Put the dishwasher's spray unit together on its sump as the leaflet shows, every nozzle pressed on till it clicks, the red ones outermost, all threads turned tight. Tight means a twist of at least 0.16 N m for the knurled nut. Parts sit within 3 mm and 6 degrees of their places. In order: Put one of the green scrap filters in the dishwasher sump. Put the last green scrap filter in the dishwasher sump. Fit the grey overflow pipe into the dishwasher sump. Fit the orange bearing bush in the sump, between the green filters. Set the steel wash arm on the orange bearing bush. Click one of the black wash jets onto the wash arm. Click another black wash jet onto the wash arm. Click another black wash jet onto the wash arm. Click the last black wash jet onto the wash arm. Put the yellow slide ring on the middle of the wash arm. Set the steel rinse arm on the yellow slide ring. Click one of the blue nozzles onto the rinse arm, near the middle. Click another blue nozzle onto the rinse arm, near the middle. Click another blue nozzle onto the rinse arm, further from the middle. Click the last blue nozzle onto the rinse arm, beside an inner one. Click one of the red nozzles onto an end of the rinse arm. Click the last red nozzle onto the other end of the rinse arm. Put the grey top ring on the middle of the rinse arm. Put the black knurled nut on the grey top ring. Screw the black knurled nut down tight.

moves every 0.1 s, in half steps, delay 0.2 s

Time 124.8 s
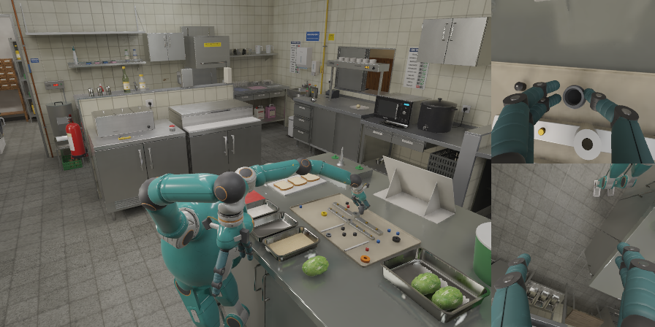C522 R492640412499600500548500588126t500425646i512574647m488574647e437606455 L669736660539585536550513414032t500523647i512472647m488475647e575664637

Lm500506500
Lt500491498m500507499
Lt500490498
Lt500489497
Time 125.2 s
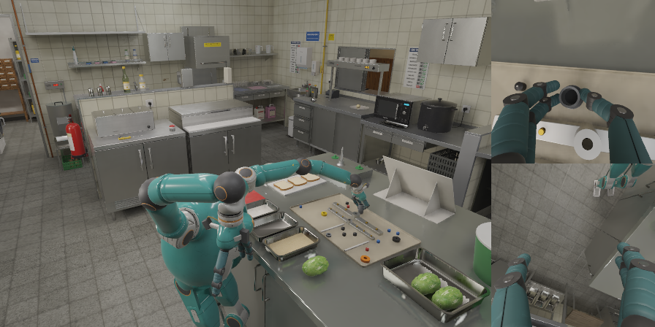C522 R492640412499600500548500588126t500425646i512574647m488574647e437606455 L669736660539585536550513414026t500518646i512472647m488477648e575664637

Lt500488496
Lt500489495
Lt500490495
L500500500e504494493
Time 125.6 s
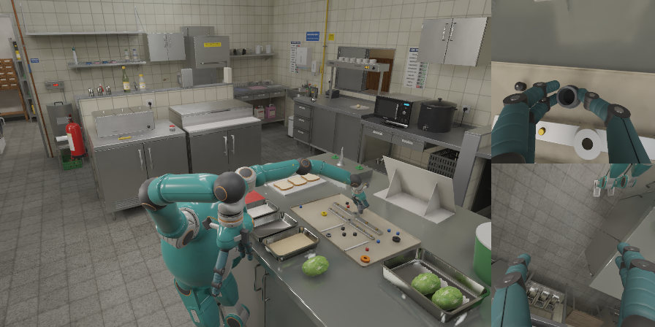C522 R492640412499600500548500588126t500425646i512574647m488574647e437606455 L669736660539585536550513414023t500513646i512472647m488474649e575664637

L500490500e503490497
L502478501
L500466500
L500460500
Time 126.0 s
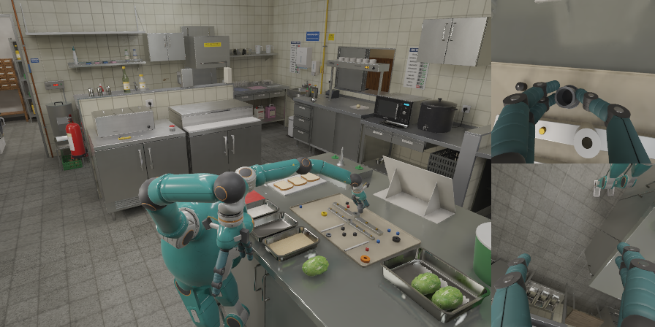C522 R492640412499600500548500588126t500425646i512574647m488574647e437606455 L669735660539585536550513414022t500512645i512472647m488472649e575663636

L500472500
hold
L500500500
hold
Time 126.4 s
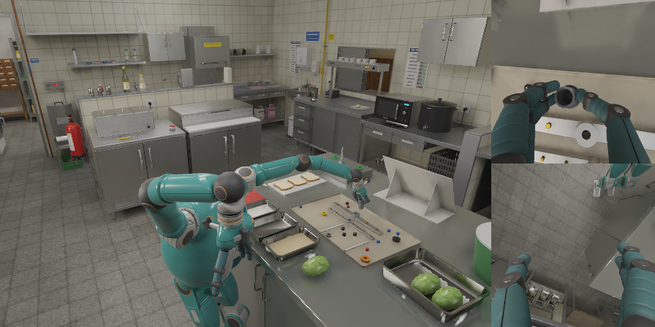C522 R492640412499600500548500588126t500425646i512574647m488574647e437606455 L669729660539585536550513414022t500512645i512472647m488472649e574659638

L500498500
L500490500
L500478500
L500462500
L500446500
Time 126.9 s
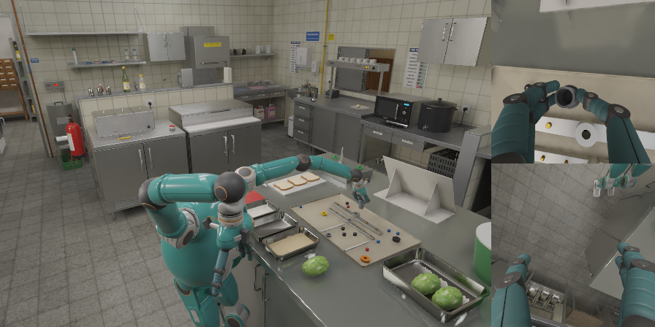C522 R492640412499600500548500588126t500425646i512574647m488574647e437606455 L669728660539585536550513414022t500512645i512472647m488472649e574659638

L500430500
L500420500
L499414502502500501500
L500420500
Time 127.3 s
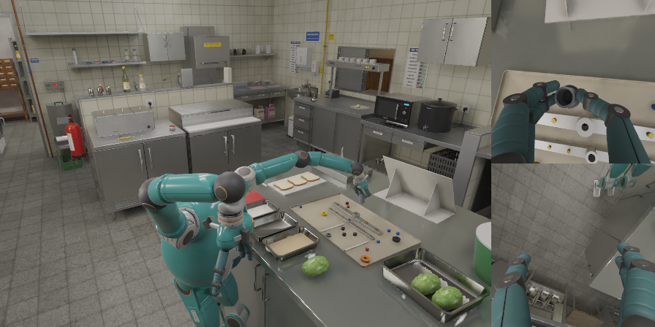C522 R492640412499600500548500588126t500425646i512574647m488574647e437606455 L669719660539585536550513414022t500512645i512472647m488472649e573653639

L500450500
L500482500
hold
hold
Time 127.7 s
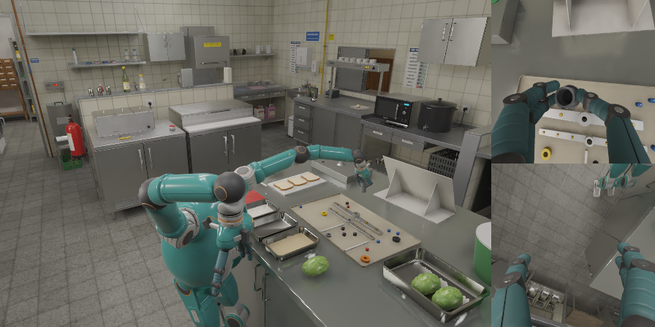C522 R492640412499600500548500588126t500425646i512574647m488574647e437606455 L669702660539585536549514414022t500512645i512472647m488472649e572648639

hold
B497501499
B493501497
B488502496
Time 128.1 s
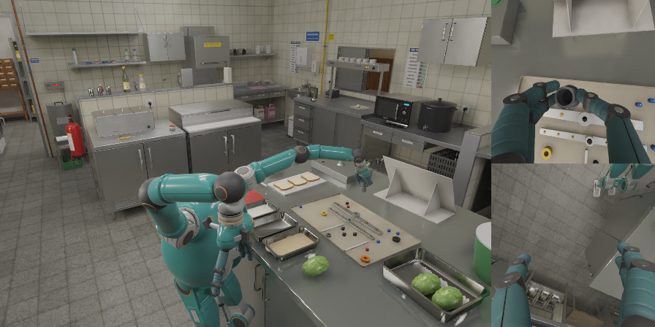C522 R492640412499600500548500588126t500425646i512574647m488574647e437606455 L669701660539585536550514414022t500512645i512472647m488472649e572648638

B483504494
B478505492
B473506490
B468507489
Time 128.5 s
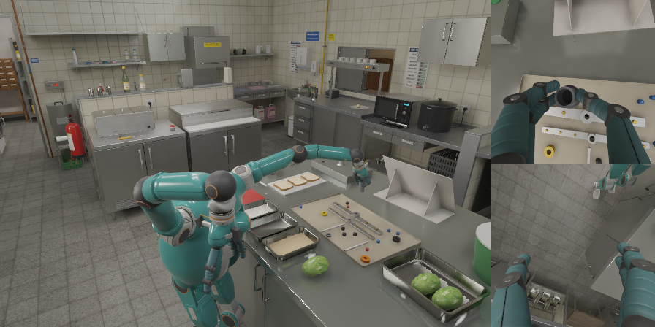C522 R485640416499600501550500587126t500425646i512574647m488574647e432606459 L666701661539585536548514414022t500512645i512472647m488472649e569648640

B464508487
B460509486
B456510484
B452511483
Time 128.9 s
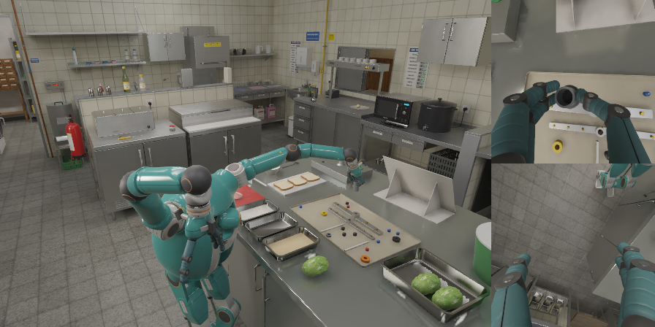C522 R472640423499600501552500585126t500425646i512574647m488574647e418606469 L660701663540585535546514412022t500512645i512472647m488472649e561648646

B448511481
B445512480
B442513479
B439514478
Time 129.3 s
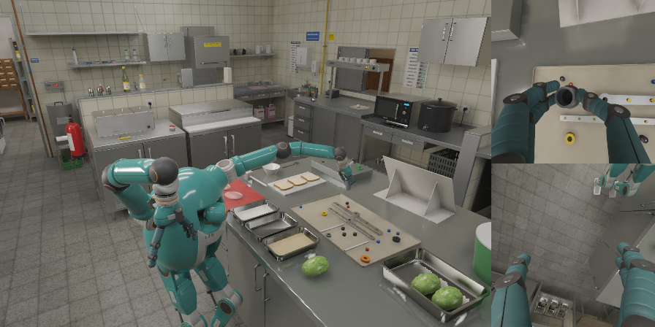C522 R446640439499600501557500582126t500425646i512574647m488574647e398606485 L648701667542585532540514410022t500512645i512472647m488472649e550648655

B436515477
B434516476
B432516475
B430516475
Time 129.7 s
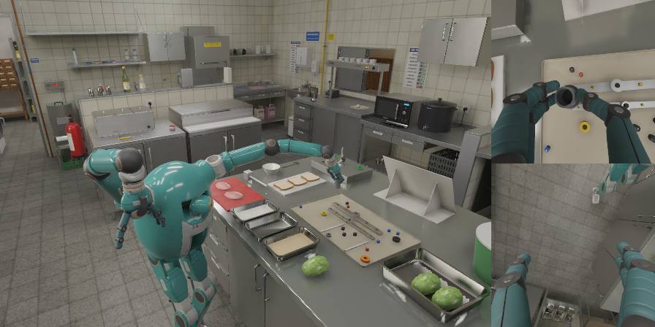C522 R417640459499600501563500578126t500425646i512574647m488574647e373606508 L634701673544585529534514407022t500512645i512472647m488472649e536648667

B429516474
B428517474
B427517473
B427517474
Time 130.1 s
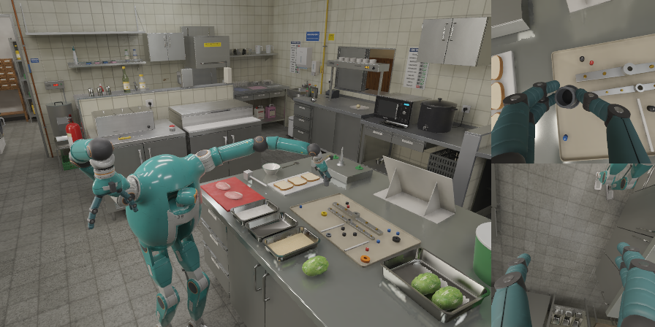C522 R387640484499600501568500573126t500425646i512574647m488574647e347606536 L619701681547585526527514405022t500512645i512472647m488472649e522648682

B427517474
B427517474
B428517473
B429517474
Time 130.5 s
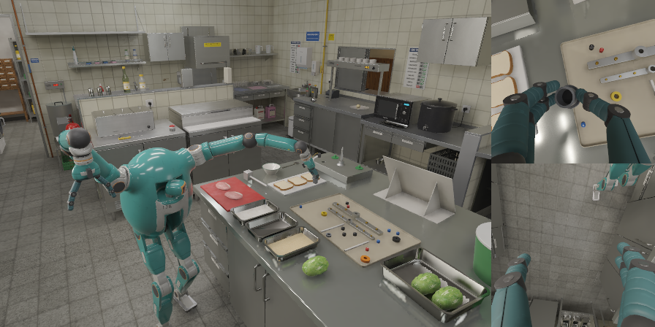C522 R357640513499600501574500567126t500425646i512574647m488574647e322606567 L605701690548585522519514403022t500512645i512472647m488472649e507648699

B430516475
B432515476
B434515476
B436515477
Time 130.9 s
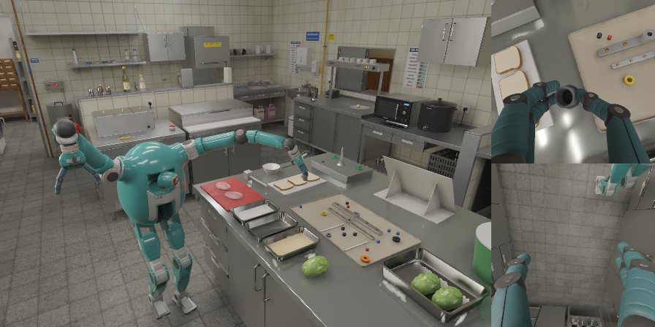C522 R331640543499600501579500561126t500425646i512574647m488574647e299606600 L591701700550585518512514402022t500512645i512472647m488472649e495648717

B439514478
B442513479
B445512480
B449512481
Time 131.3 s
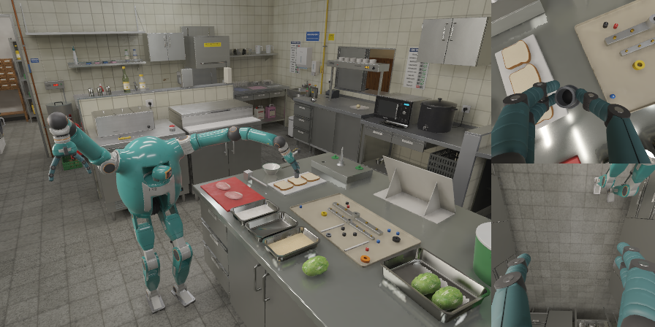C522 R309640571500600501583500556126t500425646i512574647m488574647e282606631 L580701710551585515505514401022t500512645i512472647m488472649e485648733

B453511483
B456510484
B460509486
B465508487
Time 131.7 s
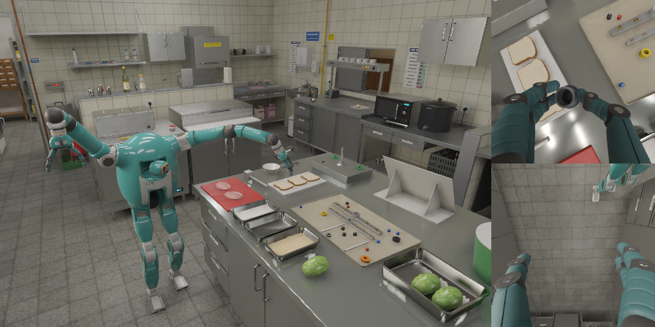C522 R293640595500600501586500551126t500425646i512574647m488574647e269606656 L571701718552585512499514401022t500512645i512472647m488472649e477648747

B469506489
B474505491
B479505492
B484504494
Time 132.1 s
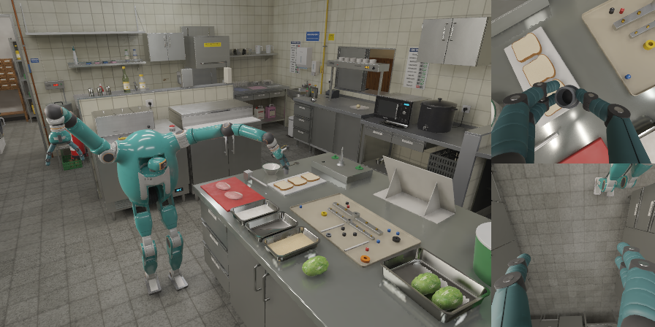C522 R283640611500600501588500548126t500425646i512574647m488574647e261606675 L566701724552585510496514401022t500512645i512472647m488472649e473648757

B488502496
B493501498
B497501499
B495505500
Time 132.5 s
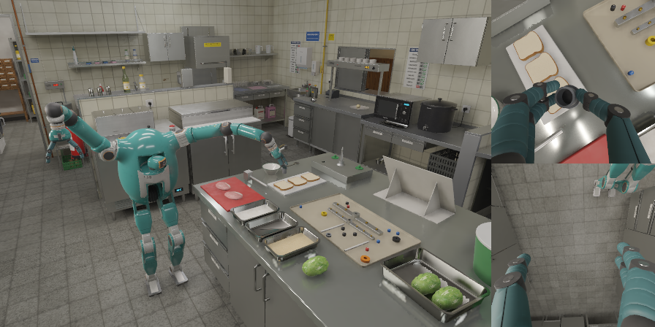C522 R280640618500600501589500546126t500425646i512574647m488574647e257606683 L564701727552585509494514401022t500512645i512472647m488472649e471648762

B489510500
B482516500
L501498510498500501500 B475522500
L500500506 B470527500
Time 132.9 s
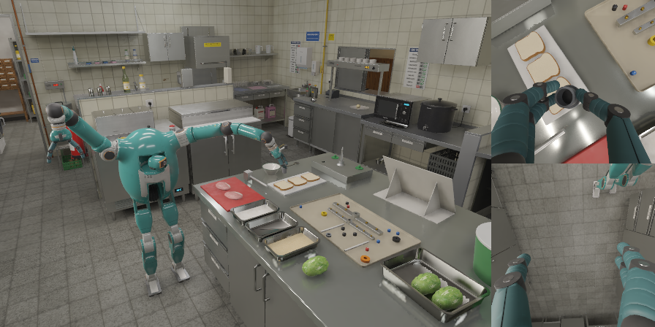C522 R280640621500600501589500546126t500425646i512574647m488574647e258606687 L565701730552585509494515401022t500512645i512472647m488472649e471648765

B466531500
B463534500
L501500502 B461535500
B460535500
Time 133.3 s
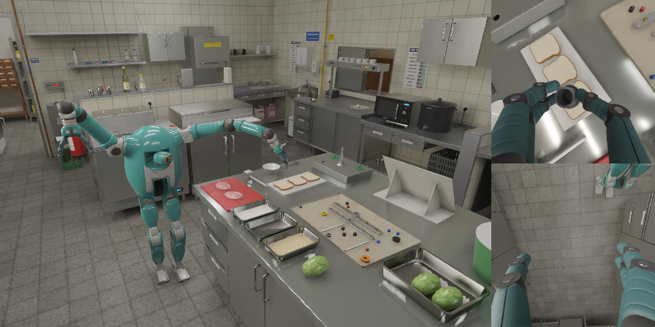C522 R285640639500600501589500546126t500425646i512574647m488574647e262606703 L569701748552585509494514401022t500512645i512472647m488472649e475648781

B461535501
B463533501
B466531500
B469528500
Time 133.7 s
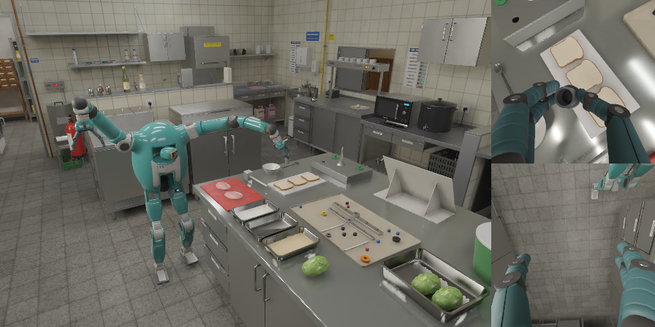C522 R291640662500600501589500546126t500425646i512574647m488574647e268606725 L575701771552585509494514401022t500512645i512472647m488472649e481648804

B474523500
B480518500
B487512500
B493506500
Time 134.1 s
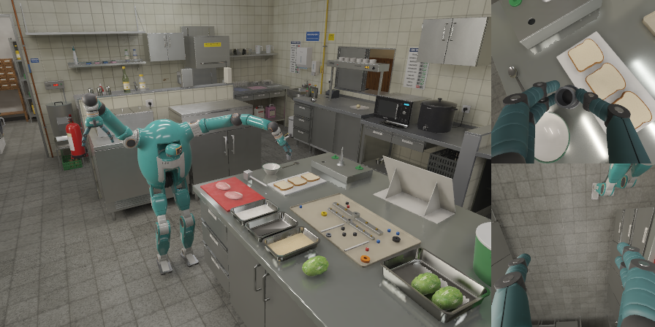C522 R295639677499600501589500546126t500425646i512574647m488574647e272606743 L579701787552585508494514401022t500512645i512472647m488472649e486648822

B498502500
B501503500
B501507501
B501512501
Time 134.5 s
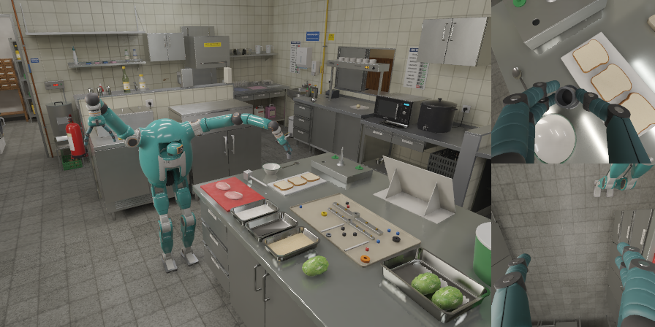C522 R296640682499600501589500546126t500425646i512574647m488574647e273606748 L580701791552585509494514401022t500512645i512472647m488472649e487648827

B501516502
B501519502
B501522502
B501525502
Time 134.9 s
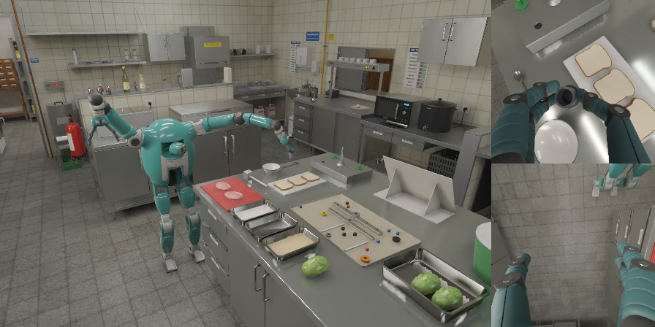C522 R301640684500600501588500547126t500425646i512574647m488574647e278606749 L585701794552585509494514401022t500512645i512472647m488472649e491648829

B501528502
B502531503
B502533503
B502534503
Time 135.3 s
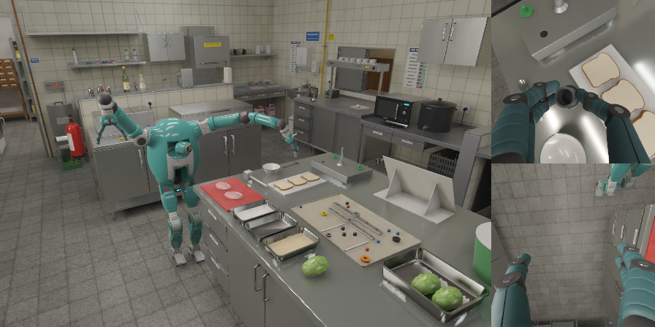C522 R312640688500600501588500547126t500425646i512574647m488574647e288606753 L595701800552585509495514401022t500512645i512472647m488472649e501648834

B502536503
B503537503
B503538503
B502539504
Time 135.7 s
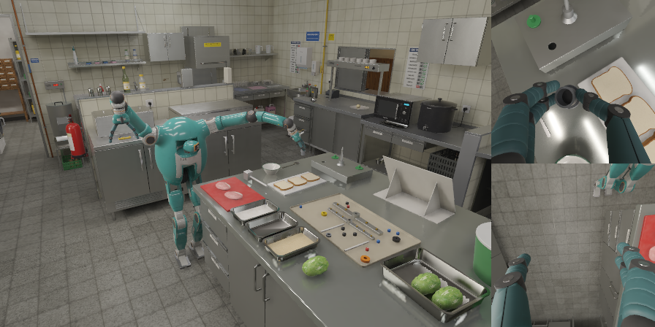C522 R327640694500600501588500548126t500425646i512574647m488574647e302606759 L609701809552585510496514401022t500512645i512472647m488472649e514648842

B502539504
B502539503
B503538503
B503537503
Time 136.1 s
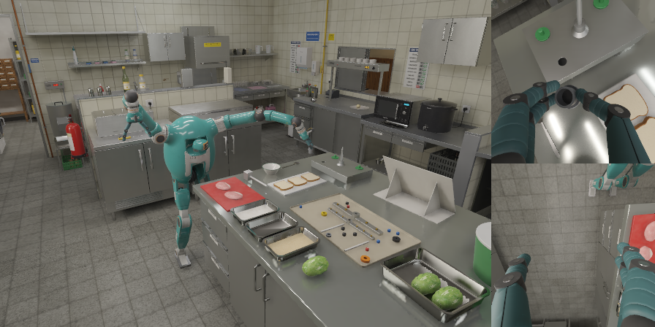C522 R344640701499600501587500549126t500425646i512574647m488574647e318606765 L625701819552585510497514401022t500512645i512472647m488472649e529648850

B502536503
B502534503
B502532503
B502529503
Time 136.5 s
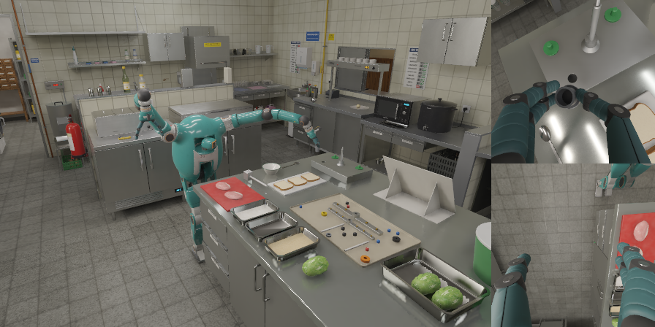C522 R358640706499600501587500550126t500425646i512574647m488574647e333606771 L638701826552585511498514401022t500512645i512472647m488472649e544648859

B501527503
B501524502
B501521502
B502517501
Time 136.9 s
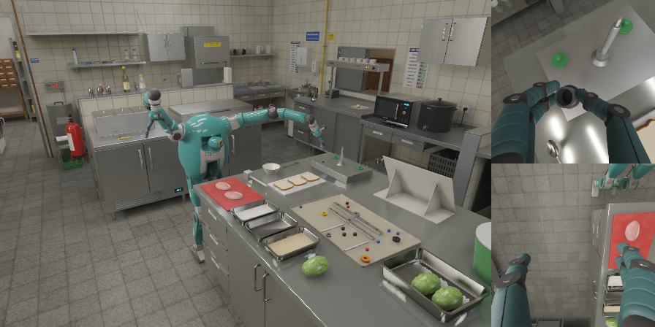C522 R373640712499600501586500551126t500425646i512574647m488574647e346606777 L651701835552585511499514401022t500512645i512472647m488472649e555648866

B501514501
B501510501
B500507501
hold
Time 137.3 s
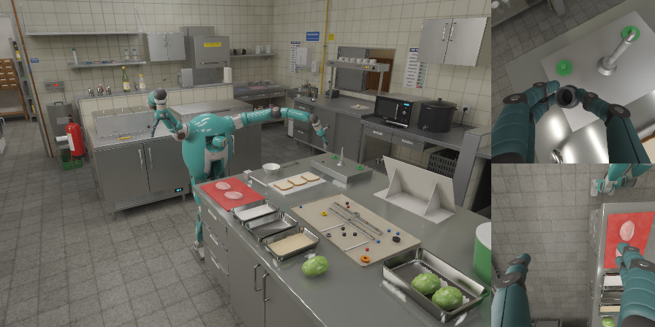C522 R380640715499600501586500551126t500425646i512574647m488574647e353606780 L657701839552585511499514401022t500512645i512472647m488472649e562648870

hold
hold
hold
hold
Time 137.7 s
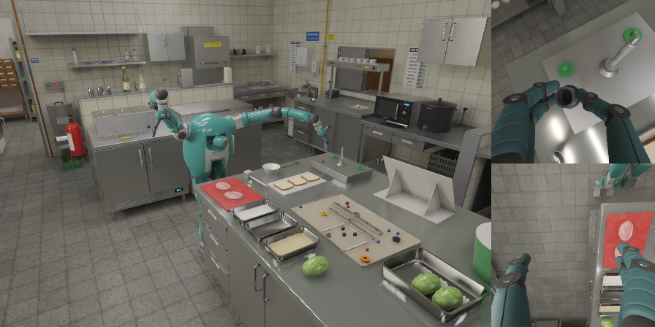C522 R380640716499600501586500551126t500425646i512574647m488574647e355606781 L658701840552585511499514401022t500512645i512472647m488472649e564648871

hold
hold
hold
L492510484504504501500
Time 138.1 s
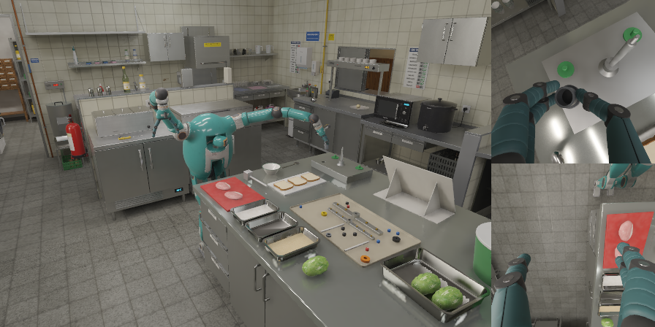C522 R380640716499600501586500551126t500425646i512574647m488574647e354606781 L658701840552585511499514401022t500512645i512472647m488472649e563648871

L483524467507510502500
L478546454511514503500
L478562454514516505500
L482562461511514503500
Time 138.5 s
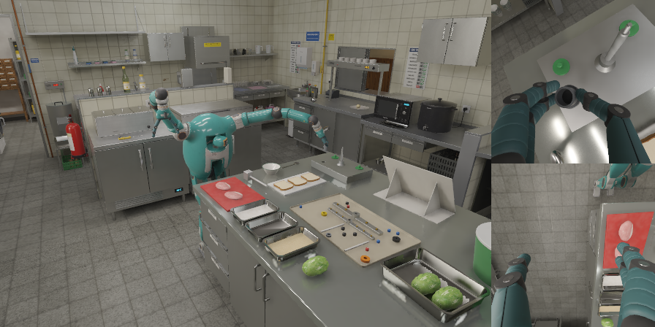C522 R380640716499600501586500551126t500425646i512574647m488574647e355606781 L657704837551585512496516401022t500512645i512472647m488472649e563648869

L488546476507510502500
L493524489503506503500
L498508499
hold
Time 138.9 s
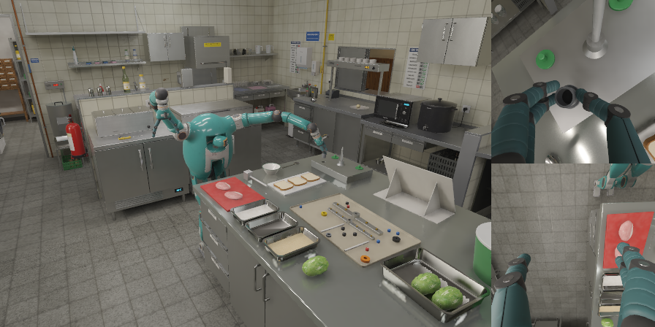C522 R380640716499600501586500551126t500425646i512574647m488574647e355606781 L653715829550585514486524404022t500512645i512472647m488472649e564653864

hold
L501524498501500498500
L501544496501500496500
L499538496501500496500
L500516500
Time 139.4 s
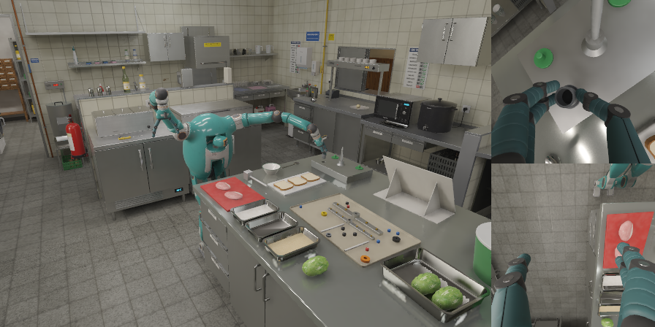C522 R380640716499600501586500551126t500425646i512574647m488574647e355606781 L653717829550586513484524404022t500512645i512472647m488472649e564654863

L500510502
L500510502
L500510500
L500508500
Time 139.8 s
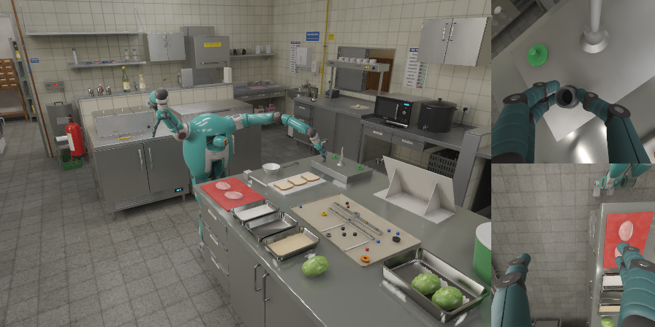C522 R380640716499600501586500551126t500425646i512574647m488574647e355606781 L653724828552584514485525404022t500512645i512472647m488472649e564657863

L500506500
hold
hold
L500514500
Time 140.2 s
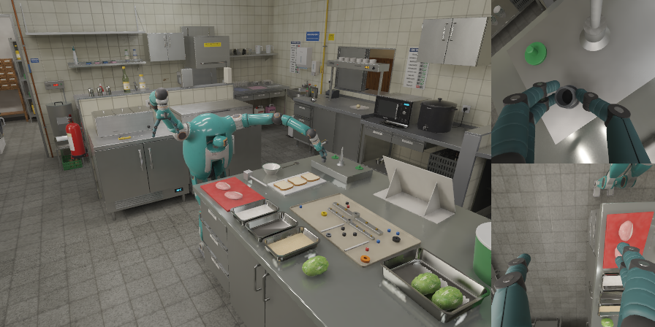C522 R380640716499600501586500551126t500425646i512574647m488574647e355606781 L653726828552584514485525404022t500512645i512472647m488472649e564657863

L500528500
L500528500
L502518500
L500508500
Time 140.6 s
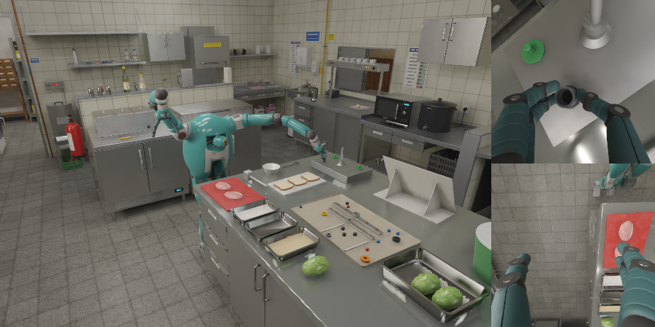C522 R380640716500600501586500551126t500425646i512574647m488574647e355606781 L653728828552584514485525404022t500512645i512472647m488472649e564659862

hold
hold
hold
Lt500502501m500509498
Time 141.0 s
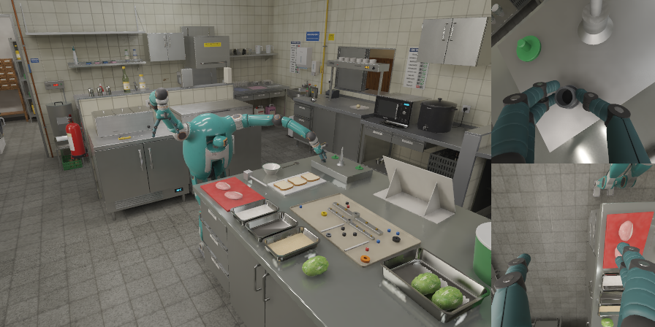C522 R380640716499600501586500551126t500425646i512574647m488574647e355606781 L653731828552584514485525404022t500512645i512472647m488472649e564660862

Lt500501500m500503499
Li500499500m500499500
Lt500500499i500497500m500497500
Lt500502499i500496500m500496500
Lt500504500i500495500m500495500
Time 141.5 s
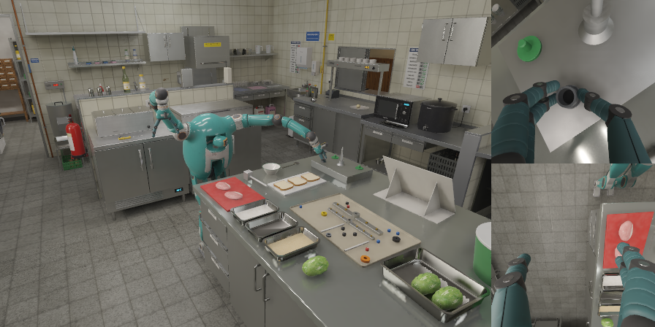C522 R380640716499600501586500551126t500425646i512574647m488574647e355606781 L653731828552584514485525404025t500514645i512472647m488472649e564660862

Lt500514501i500493500m500495499
Lt500514501i500497500m500501498
Li500501500m500503498
Li500504500m500504499
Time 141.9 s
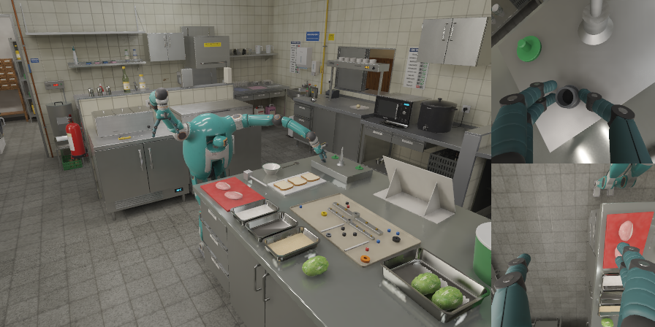C522 R380640716499600501586500551126t500425646i512574647m488574647e355606781 L653731828552584514485525404034t500518645i512467647m488467649e564660862

Lt500504500i500506500m500503499
hold
hold
L500492500t500510501i500495500m500495500
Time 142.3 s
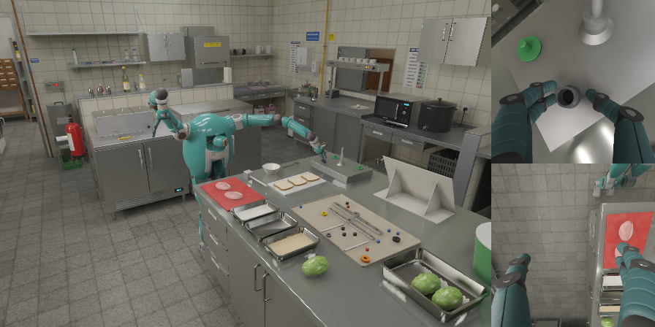C522 R380640716499600501586500551126t500425646i512574647m488574647e355606781 L653731828552584514485525404041t500528645i512469647m488470647e564660862

L500480498t500512501
L502462500t500508500m500495500
L500448500t500501500
L500436500t500497500
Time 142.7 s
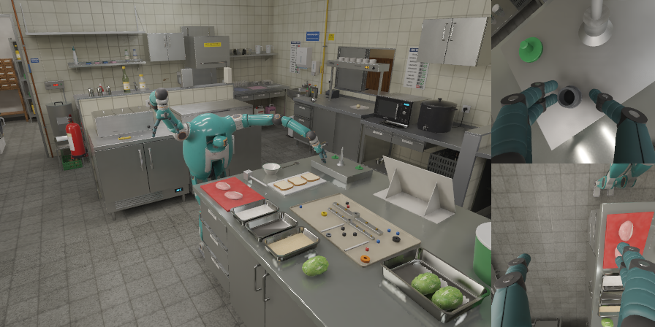C522 R380640716499600501586500551126t500425646i512574647m488574647e355606781 L653730828552584514485525404047t500533646i512469647m488469647e564659862

L500432500
L500430500
L500436502
L500460502
